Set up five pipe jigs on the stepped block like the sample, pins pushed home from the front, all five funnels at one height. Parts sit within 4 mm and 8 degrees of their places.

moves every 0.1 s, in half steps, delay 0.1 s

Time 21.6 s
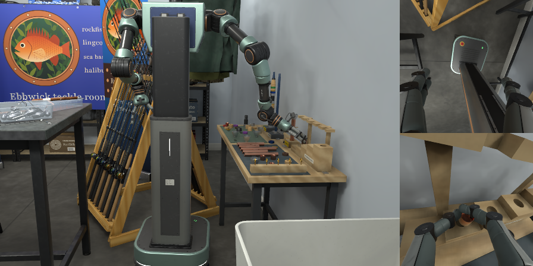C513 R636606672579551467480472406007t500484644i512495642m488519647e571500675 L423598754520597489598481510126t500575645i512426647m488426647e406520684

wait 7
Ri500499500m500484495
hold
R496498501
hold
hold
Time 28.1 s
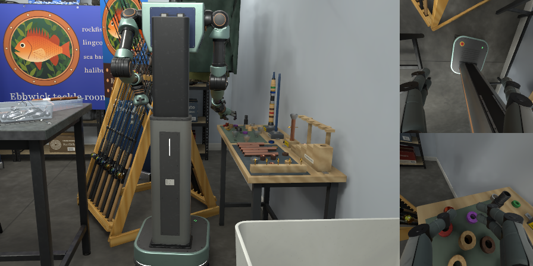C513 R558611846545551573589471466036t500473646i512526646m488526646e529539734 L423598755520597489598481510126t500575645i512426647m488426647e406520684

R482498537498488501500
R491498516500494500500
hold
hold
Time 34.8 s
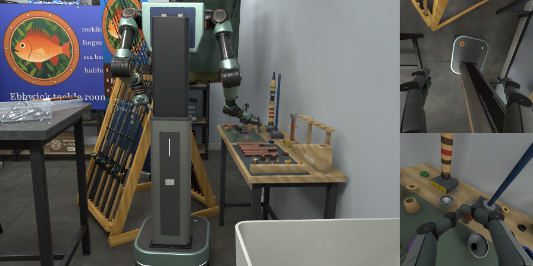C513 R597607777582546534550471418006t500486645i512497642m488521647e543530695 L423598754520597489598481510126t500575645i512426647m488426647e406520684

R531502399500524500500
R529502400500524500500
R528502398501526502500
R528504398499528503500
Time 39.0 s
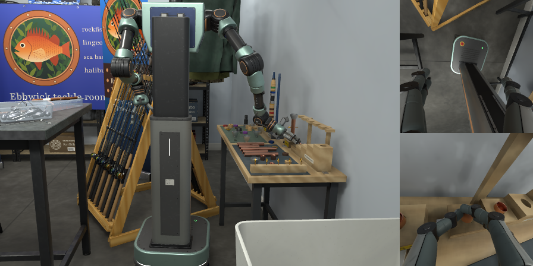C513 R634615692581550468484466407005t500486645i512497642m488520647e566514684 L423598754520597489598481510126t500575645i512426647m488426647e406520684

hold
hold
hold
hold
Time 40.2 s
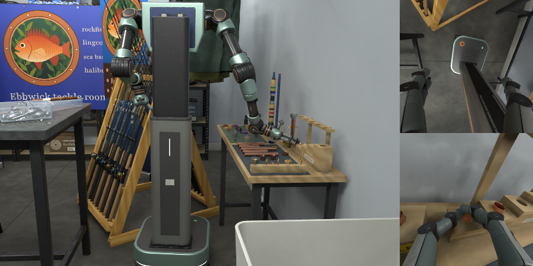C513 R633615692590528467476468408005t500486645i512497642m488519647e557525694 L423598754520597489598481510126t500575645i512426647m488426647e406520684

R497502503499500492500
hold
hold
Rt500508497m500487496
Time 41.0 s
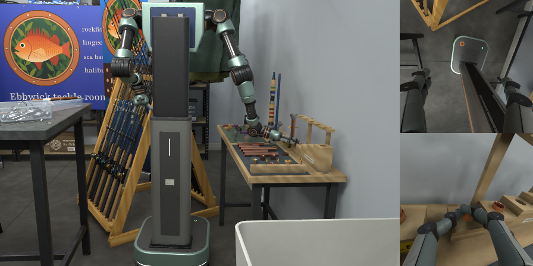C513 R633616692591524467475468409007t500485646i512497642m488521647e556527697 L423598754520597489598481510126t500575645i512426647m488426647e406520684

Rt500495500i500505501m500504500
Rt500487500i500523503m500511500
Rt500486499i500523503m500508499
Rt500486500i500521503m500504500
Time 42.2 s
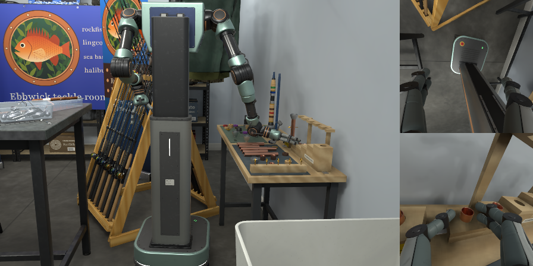C513 R633615692591525468476469408035t500473644i512523646m488525646e557526695 L423598754520597489598481510126t500575645i512426647m488426647e406520684

R466490507t500498502i500504501m500503501
R449482507
R449466503t500492502
R462452498
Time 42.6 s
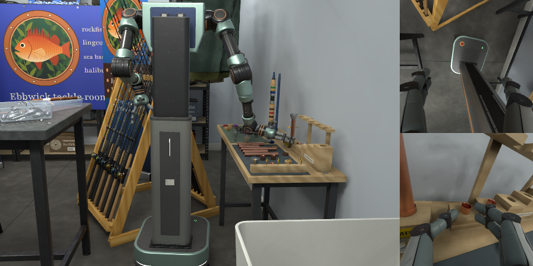C513 R624611694591524466475468409034t500474646i512525647m488525647e554523688 L423598754520597489598481510126t500575645i512426647m488426647e406520684

R478442494t500499500m500501500
R493438492
R500450494
R499466496
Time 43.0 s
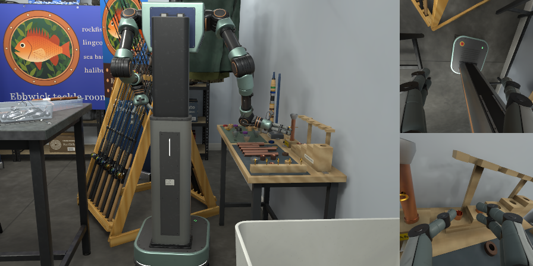C513 R621600692591524466475468409036t500473645i512526647m488526647e555516679 L423598754520597489598481510126t500575645i512426647m488426647e406520684

R500482500
hold
hold
hold
R501506502501502504500
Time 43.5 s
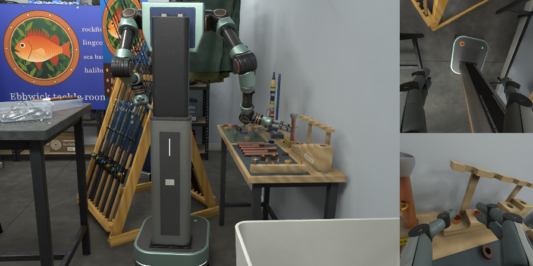C513 R621597692591524466475468409036t500473646i512526647m488526647e557512676 L423598754520597489598481510126t500575645i512426647m488426647e406520684

R506514500504502509500
R514526499507506517500
R519536499510508524500
R524540501511508528500
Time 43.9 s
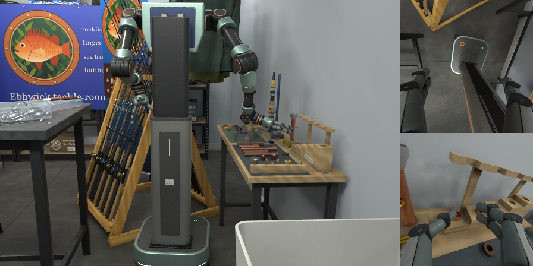C513 R622600691588531465475469408036t500473646i512526647m488526647e560512677 L423598754520597489598481510126t500575645i512426647m488426647e406520684

R527538502510508526500
R531532503507508519500
R533524502504504511500
R532518498503502507500
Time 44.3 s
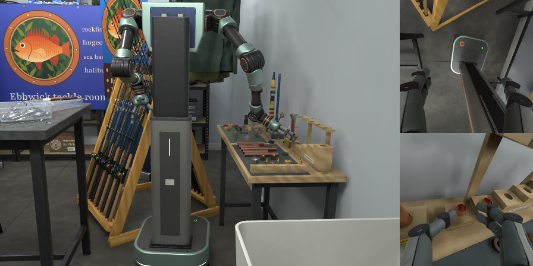C513 R629610691578550463474471408036t500473646i512526647m488526647e568510682 L423598754520597489598481510126t500575645i512426647m488426647e406520684

R526512496
R517506495500500500500
R509502496
hold
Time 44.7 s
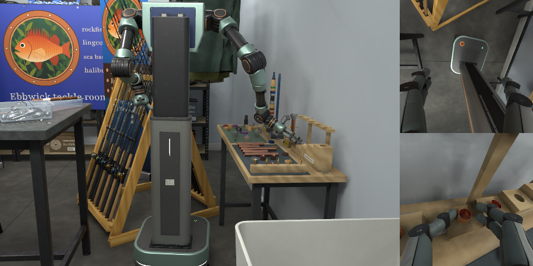C513 R634613690577552463474472408036t500473646i512526647m488526647e569511684 L423598754520597489598481510126t500575645i512426647m488426647e406520684

hold
hold
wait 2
R501500502501500508500t500505500i500495500m500495500
R503502501503500514500
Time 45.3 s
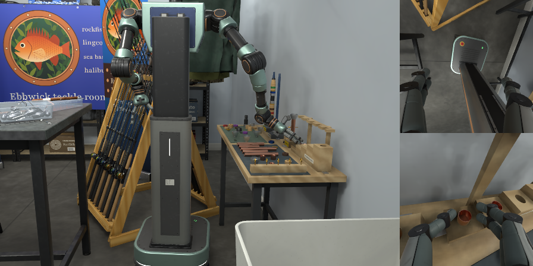C513 R635613690577552463475472408036t500473646i512526647m488526647e570511684 L423598754520597489598481510126t500575645i512426647m488426647e406520684

R503500501503500512500t500505500i500495500m500495500
Rt500505500i500495500m500495500
R498498501500500500500t500501500i500495500m500495500
R498498501i500495500m500495500
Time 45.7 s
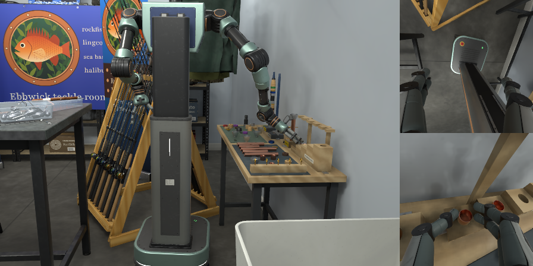C513 R635614690573558464477471407026t500478646i512521647m488521647e572508683 L423598754520597489598481510126t500575645i512426647m488426647e406520684

R500496500t500499500i500495500m500495500
R500494500499500498500i500495500m500499500
R498490501500500494500i500495500
R496488501499500492500i500494500
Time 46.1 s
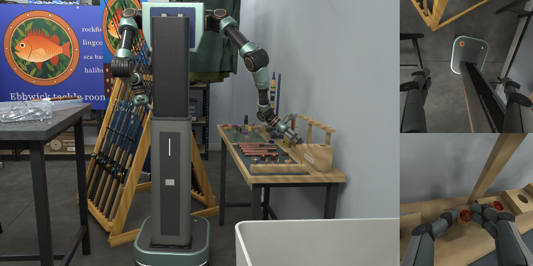C513 R636613690574557464477471407022t500477646i512515647m488517647e572509683 L423598754520597489598481510126t500575645i512426647m488426647e406520684

R496490501498500490500i500494500
R496494501499500492500i500494500
Ri500494500
R498498501499500498500t500505499i500498499m500497499
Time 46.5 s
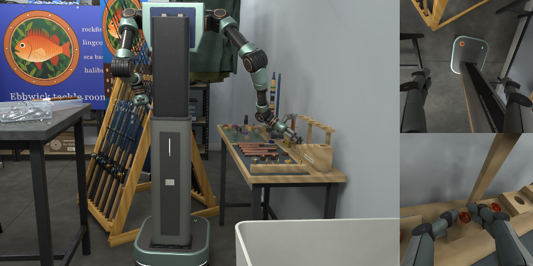C513 R635612690577552463475472407019t500477646i512509647m488517647e570510683 L423598754520597489598481510126t500575645i512426647m488426647e406520684

Rt500510497i500495497m500492498
Rt500506500i500498500m500495500
Rt500504500m500496500
Rt500502501m500502500
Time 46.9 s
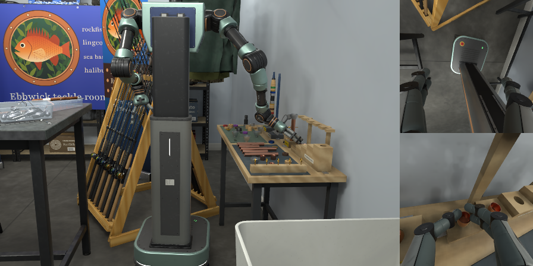C513 R635612690577552463474472407007t500484644i512504645m488513646e570510683 L423598754520597489598481510126t500575645i512426647m488426647e406520684

Rt500504500m500502500
hold
Rt500504500
Rt500502499i500497498m500497499
Rt500505498i500494498m500495499
R499496498502500506500i500495498
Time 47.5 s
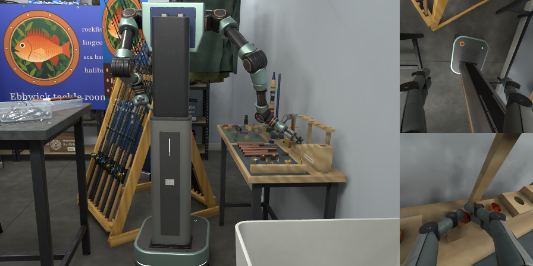C513 R635612690577552463475472407004t500488645i512503646m488514646e570510683 L423598754520597489598481510126t500575645i512426647m488426647e406520684

R499496498507500512500t500504498m500496499
R499498498510498513500t500504498m500497499
R500500500506498509500t500504499i500498499m500496499
R498500501t500506498i500497498m500495499
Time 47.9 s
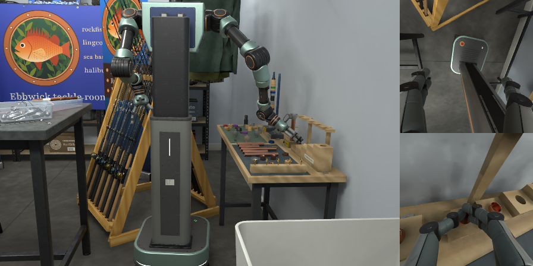C513 R635612690573559466477475406000t500491644i512500645m488510645e574505681 L423598754520597489598481510126t500575645i512426647m488426647e406520684

Rt500507497i500495497m500495498
R499498503t500507497i500492497m500494498
R498498501t500507496m500494497
R499498503499500498500t500503498i500496498m500497498
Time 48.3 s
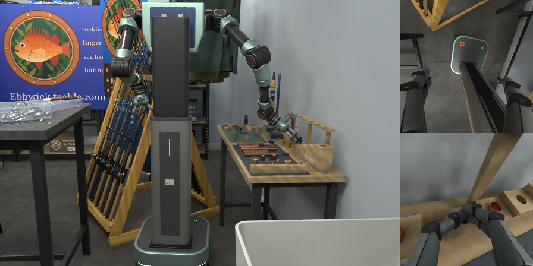C513 R635612689573560467478475406000t500494643i512500645m488508645e574505681 L423598754520597489598481510126t500575645i512426647m488426647e406520684

R500496504499500496500t500492501i500510501m500507501
R498494505495502493500t500482502i500523501m500516501
R498494505494504490500t500480503i500521501m500517502
R496494501494504490500t500485502i500519501
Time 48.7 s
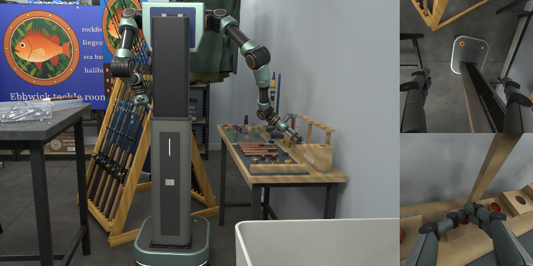C513 R635611690575556464476473407013t500484644i512511646m488516646e572507682 L423598754520597489598481510126t500575645i512426647m488426647e406520684

R496494501495502493500
hold
R498498501499500498500
hold
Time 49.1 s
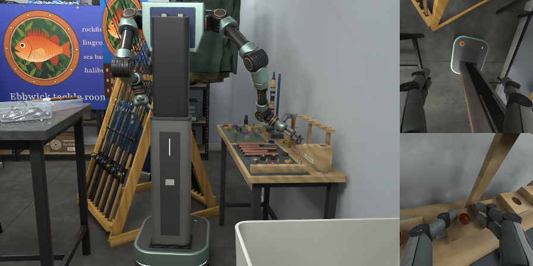C513 R635610690576552462473472408035t500473646i512525647m488525647e571509683 L423598754520597489598481510126t500575645i512426647m488426647e406520684

hold
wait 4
R500500500
R500506500
R498512501
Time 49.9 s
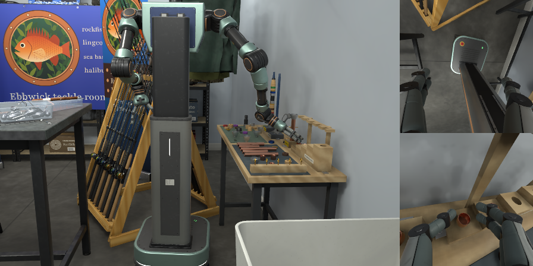C513 R635611690577552462473472408036t500473646i512525647m488526647e571510683 L423598754520597489598481510126t500575645i512426647m488426647e406520684

R498516501
R498514501
R499508503
hold
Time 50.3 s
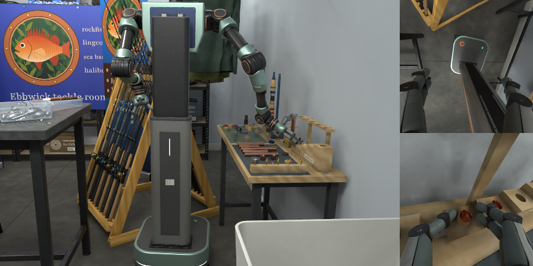C513 R635614690577552462473472408036t500473646i512525647m488526647e569512685 L423598754520597489598481510126t500575645i512426647m488426647e406520684

hold
hold
R497500499t500505500i500495500m500495500
R497502497
Rt500505500i500495500m500495500
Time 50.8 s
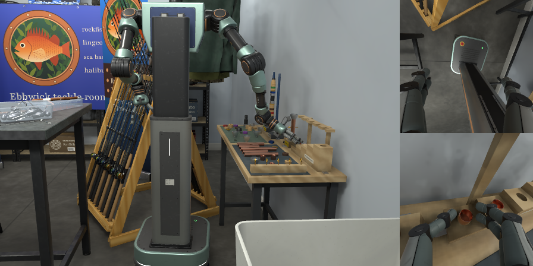C513 R635614690577552462473472408032t500475646i512524647m488524647e569513685 L423598754520597489598481510126t500575645i512426647m488426647e406520684

Rt500505500i500495500m500495500
Rt500501500i500495500m500495500
Ri500495500m500495500
Rt500499500i500495500m500495500
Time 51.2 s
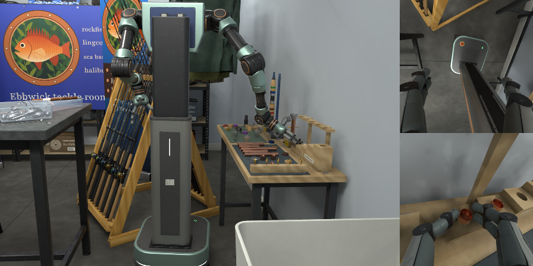C513 R635615690577552462473472408023t500478646i512518647m488518647e568513685 L423598754520597489598481510126t500575645i512426647m488426647e406520684

Ri500495500m500499500
Ri500495500
Ri500494500
Ri500494500
Ri500494500
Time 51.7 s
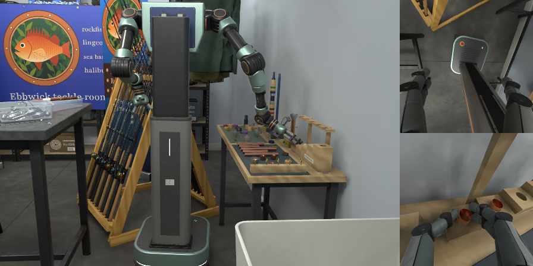C513 R635615690577552462473472408021t500477646i512512647m488517647e568513685 L423598754520597489598481510126t500575645i512426647m488426647e406520684

R500498500i500494500
R500496500t500506498i500497498m500495498
R500492500t500516494i500491495m500488495
R500488500497498499500t500524490i500487492m500482493
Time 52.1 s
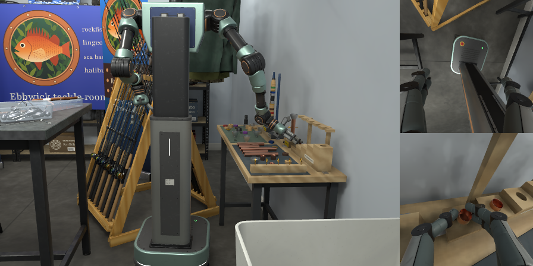C513 R635615690577552462473472408017t500477646i512505647m488517647e569513685 L423598754520597489598481510126t500575645i512426647m488426647e406520684

R497486499497490499500t500519492i500490495m500484494
R497486499497480499500t500518492i500493496m500481492
R497492497497472499500t500517493i500496498m500476490
R497496499497468499500t500510496i500501500m500479491
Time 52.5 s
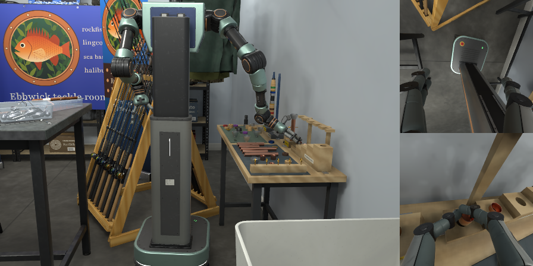C513 R635612690581551469483471406006t500484643i512494640m488519648e568510681 L423598754520597489598481510126t500575645i512426647m488426647e406520684

R499496498497466497500t500504499i500506503m500483494
R499498498495468498500t500503499m500484494
R497498499496474500500
R498498501498482501500t500507498i500502501
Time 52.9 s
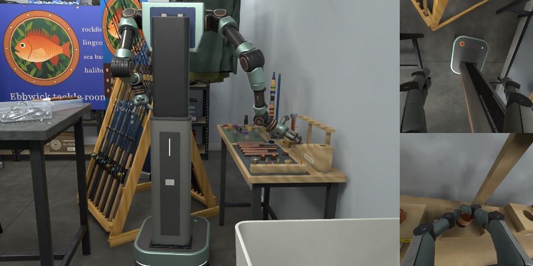C513 R635612689586549486503468405009t500482644i512498642m488518647e566509678 L423598754520597489598481510126t500575645i512426647m488426647e406520684

R498498501
hold
hold
hold
hold
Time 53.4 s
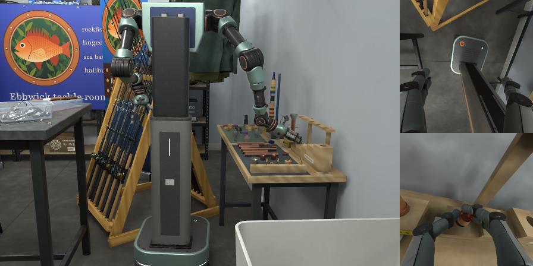C513 R635612689587549493510467406011t500480645i512500643m488517647e565508677 L423598754520597489598481510126t500575645i512426647m488426647e406520684

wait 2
R499498503t500507498i500501501m500488496
R500498504497500499500t500506498
R500502506496500500500i500502501m500489496
R498506505496500501500t500505499i500502501
R497508503m500490497
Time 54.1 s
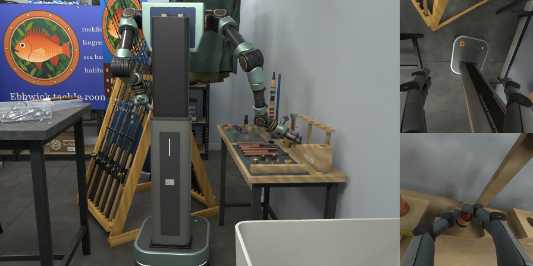C513 R635613690587549492511465407012t500480645i512501644m488517647e565509677 L423598754520597489598481510126t500575645i512426647m488426647e406520684

R499510503
R499508503
R498504501m500491497
hold
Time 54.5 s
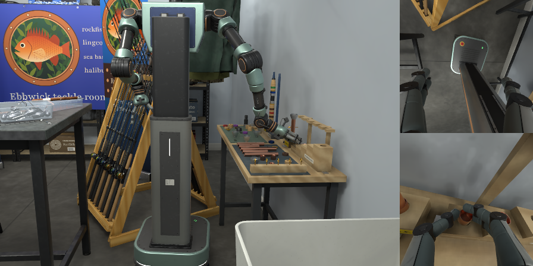C513 R635615690587549491511465407013t500480645i512502644m488517647e564511679 L423598754520597489598481510126t500575645i512426647m488426647e406520684

Rt500507498i500499500m500489496
Rt500508497i500498499m500488495
Rt500510497i500497499m500487495
Rt500511496i500497498m500486494
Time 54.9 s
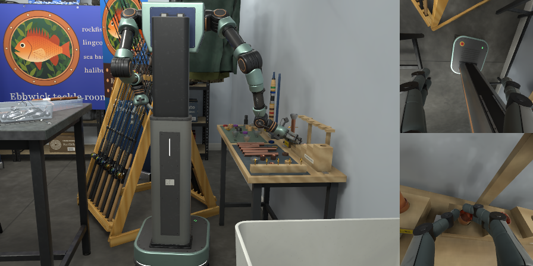C513 R635615690587549491511465407012t500480645i512501644m488517647e564511679 L423598754520597489598481510126t500575645i512426647m488426647e406520684

Rt500512495i500497498m500485494
R498500501500500500500t500509497i500498499m500488496
R499498498t500503500i500501501m500496499
Rt500498500i500503501m500501500
